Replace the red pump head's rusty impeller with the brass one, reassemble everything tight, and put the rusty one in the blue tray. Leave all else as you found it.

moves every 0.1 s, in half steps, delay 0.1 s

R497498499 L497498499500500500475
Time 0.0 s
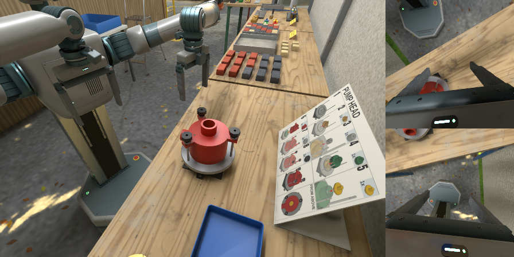C542 R421598374500600500434500425128e381534299 L498608421500600500566500575128e514553503

L496496498500506500500
L495496496500514500460
L494494494500532500474
L493492493500550500466
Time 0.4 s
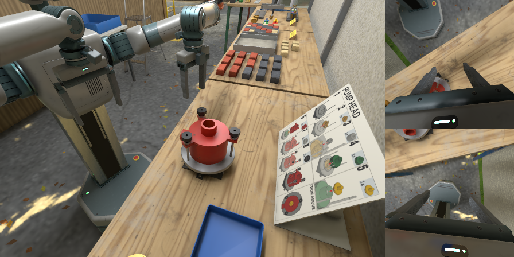C542 R421598374500600500434500425128e381534299 L497608420500600500569500572077e514553503

L492490491500576500500
L491490489500600500500
L491490489500620500500e506506480
L491488487500632500500e506506477
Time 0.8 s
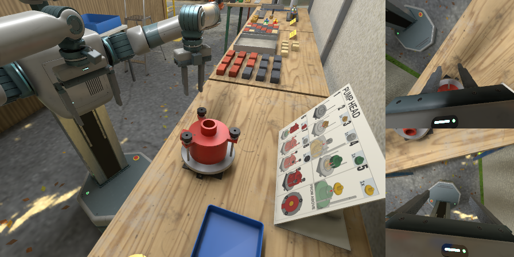C542 R421598374500600500434500425128e381534299 L497607419500600500594500534052e515554501

L491488487499640498500e506508477
L490488485499642498500e508512476
L491488487499642498500e507512474
L490488488500642500500e507512474
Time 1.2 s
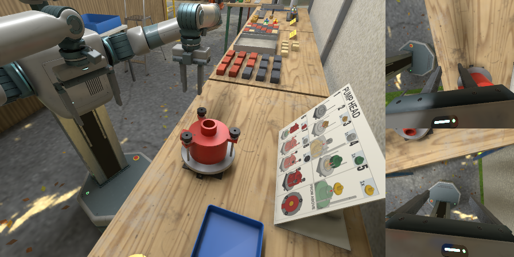C542 R421598374500600500434500425128e381534300 L496605416500600500589500455052e516555497

L491486487500642500500e507512474
L490488488500644500500e506510472
L490488485500644500500
L489488486500644500500
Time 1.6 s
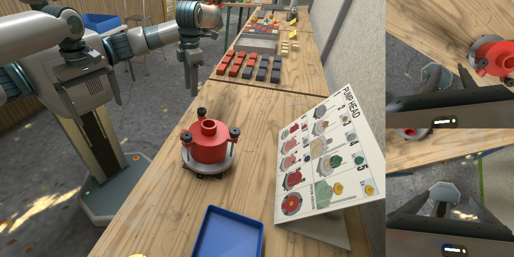C542 R421598374500600500434500425128e381534300 L495603414500600500527500404052e517557493

L490488488500640500500e503500479
L491488487499634498500e500490481
L492488488499620498500e496478491
L491490489500602500500e497480492
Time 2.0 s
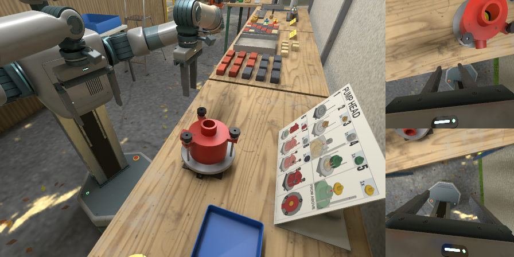C542 R421598374500600500434500425128e382534300 L493602412500600500449500414052e517557490

L492492491500578500500e498486494
L493492493500554500500
L496494493500532500500
hold
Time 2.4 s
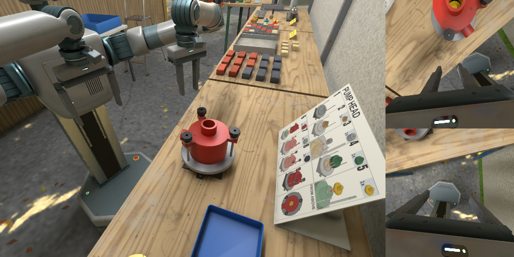C542 R421598374500600500434500425128e381534300 L493600410500600500417500445052e517555489

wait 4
L496498500
L494496502
hold
hold
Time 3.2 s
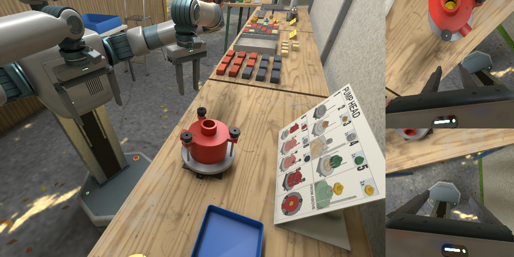C542 R421598374500600500434500425128e381534300 L492600410500600500415500448052e517555488

hold
hold
B504501506
B515504520
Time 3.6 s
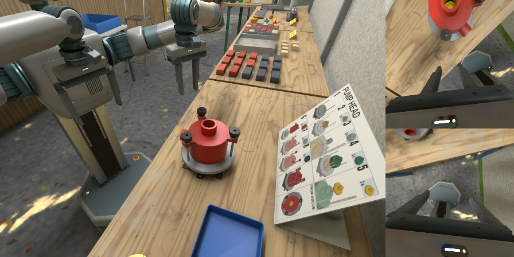C542 R421598374500600500434500425128e381534300 L492600410500600500415500448052e517554488

B528508539
B538511553
B542512559
B540512556
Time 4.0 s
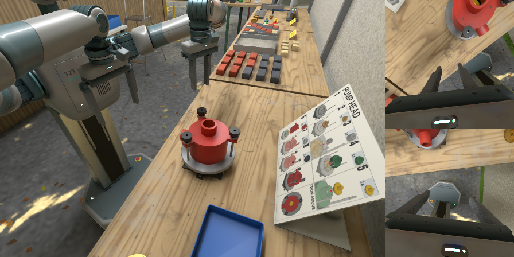C542 R440599376500600500444500417128e405535298 L507600421500600501422500438052e521555499

B532510546
B520506529
R487496501
hold
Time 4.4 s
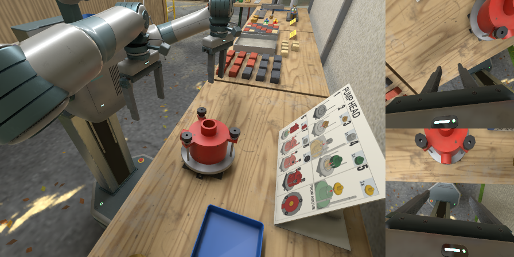C542 R460599382499600500454499411128e438534300 L521601434500600500429500429052e525554515

hold
hold
hold
hold
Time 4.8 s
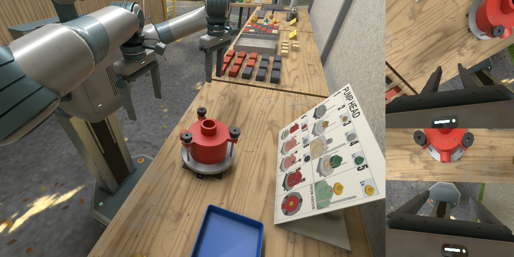C542 R458598382500600500454500411128e438534300 L519600433500600500429500429052e525554515

hold
hold
hold
hold
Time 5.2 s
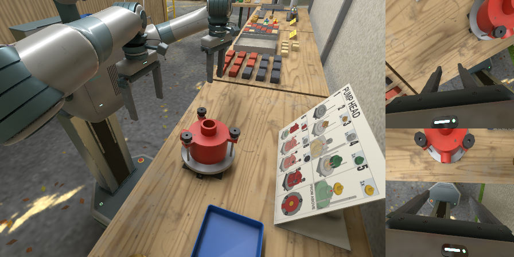C542 R458598382500600500454500411128e438534300 L519600433500600500429500429052e525554515

hold
hold
hold
hold
R497500492500506500475
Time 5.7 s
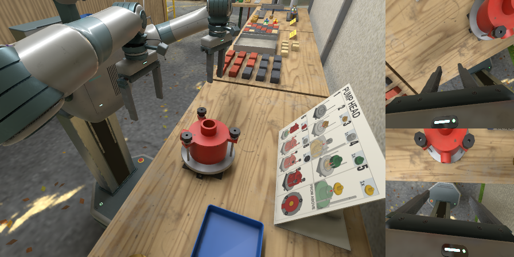C542 R458599382500600500454500411128e438534300 L519600433500600500429500429052e525555515

R499500484500516500460
R503502475500538500461
R503502472500558500464
R504504466500586500500e461482480
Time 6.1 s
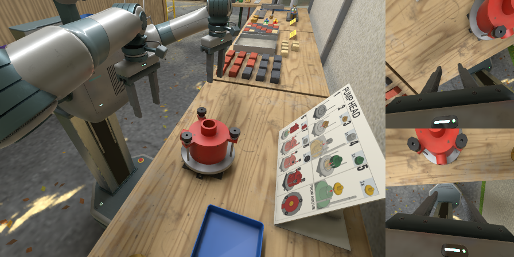C542 R459599379500600500443500418063e436534298 L519600433500600500429500429052e525554515

R505504463500606500500e454472480 L496498498
R507504460499624498500e449468480 L493496490
R506504458499634498500e448468482 L488496477
R507506455499638498500e449470483 L480496454
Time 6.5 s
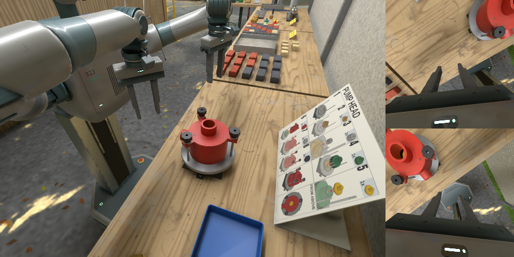C542 R460600373500600500406500467052e429530295 L519600432500600500429500429052e525554514

R507506452500640500500e448470486 L472494428500498500500
R507506452500642500500e450470489 L461492396
R507506452500642500500e451470491 L452490374500498500500
R507506455499642498500e453470494 L446490361500498500500
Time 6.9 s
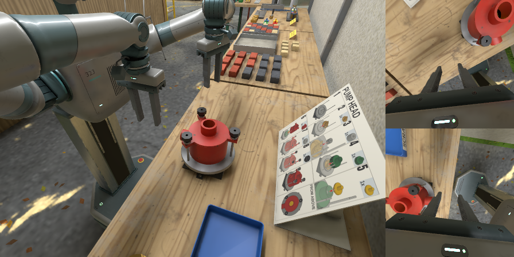C542 R462601365499600500412499547052e420525293 L515599420500600500430500429052e528552503

R507504455499640498500e456470498 L445490359499496498500
R507504455499640498500e458470501 L449490373
R507504455499640498500e462470503 L458492394
R508506457499642498500e464470504 L470494424
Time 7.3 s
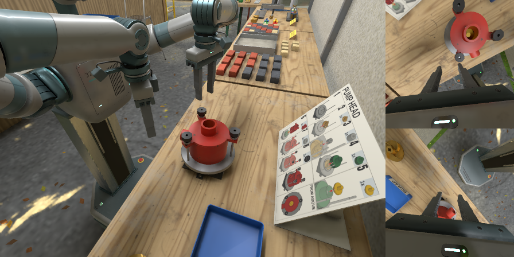C542 R463602357500600500475500597052e412519292 L506598397500600501431501428052e530546479

R508506457500642500500e468470509 L480496451
R509506459500642500500e470470512 L489496476
R508504457498640501500e474468515 L495498492
R509504459498636501500e478468517
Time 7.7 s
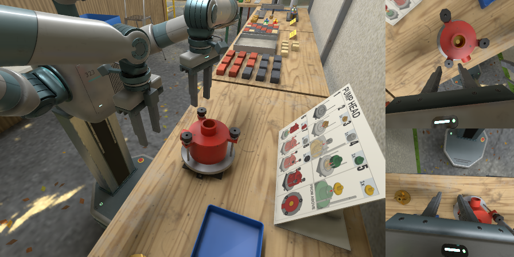C542 R465604350500600501555499584052e406514293 L503597388500600501431501427052e528544467

R508504461497628499500e481474515
R506504465499612498500e487496499
R505502468499592498500e492506491
R505502471500564500500e497514485
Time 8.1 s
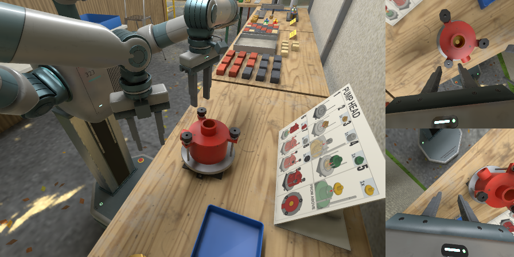C542 R467605343500600500596500526052e402510295 L503597388500600500431500427052e528544467

R504504476498540501500e500516486
R502502484498520501500
hold
hold
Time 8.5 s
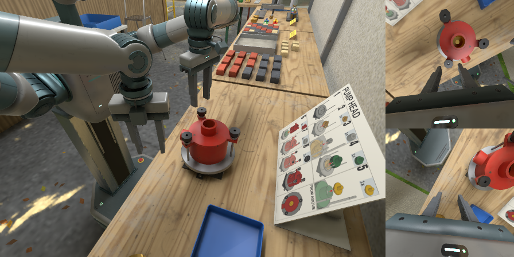C542 R468605339500600500600500503052e401512293 L503597388500600500431500427052e528544467

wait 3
R498498504 L499498503
L500498504
R498496504
hold
hold
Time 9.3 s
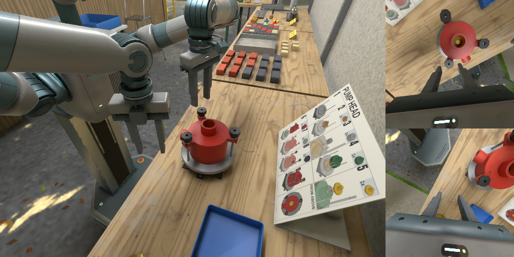C542 R468605339500600500600500502052e401512293 L503597388500600500431500427052e528544468

hold
L501506502
L503514501
L504530502
L504544502500502500500
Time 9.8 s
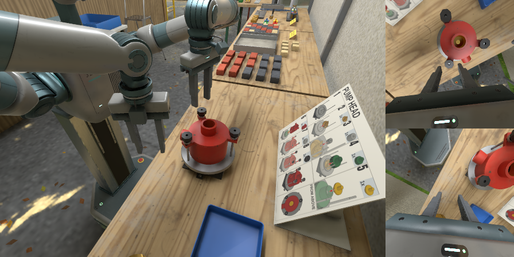C542 R468605339500600500600500502052e401512293 L504598388500600500431500427052e529545468

L502554503
L501554502
L498544501
L498530501
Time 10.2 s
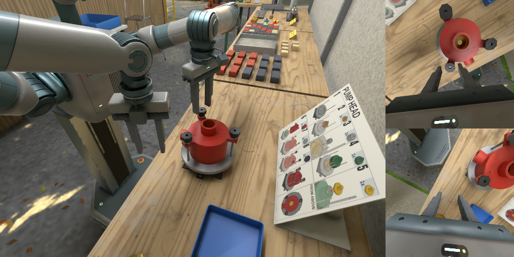C542 R468605339500600500600500502052e401512293 L505606388500600500431500428052e530550468

L497516502
hold
hold
hold
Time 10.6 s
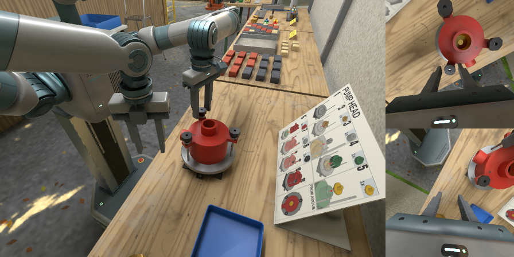C542 R468605339500600500600500502052e401512293 L504611388500600500431500428052e531553468

L498498501500500500460
L498498501500500500460
L498498501500500500463
hold
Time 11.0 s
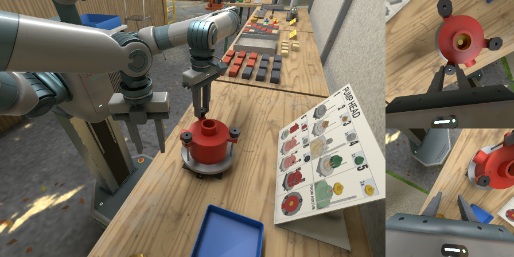C542 R468605339500600500600500502052e401512293 L504611388500600500431500428032e531553468

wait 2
L499498503500454500500e498488504
L499498503500406500500
L499498503500368500500e493468507
L501498502500358500500
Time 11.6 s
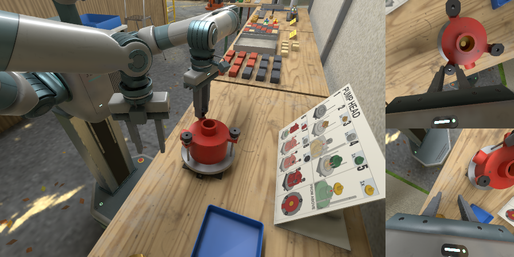C542 R468605339500600500600500502052e401512293 L504611388500600500447500415032e531551468

L501498502500356500500e490464507
L501498502500356500500
L501498502500352500500
L499498503500350500500e488464503
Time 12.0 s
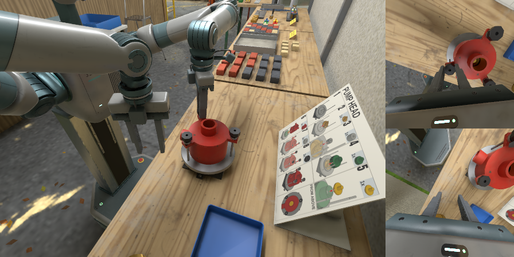C542 R467605339500600500600500502052e401512293 L504611388500600500527500404032e529545469

L499498503499348498500
L499498503500348500500e484458501
L499498503500348500500
L499498503500348500500e480456499
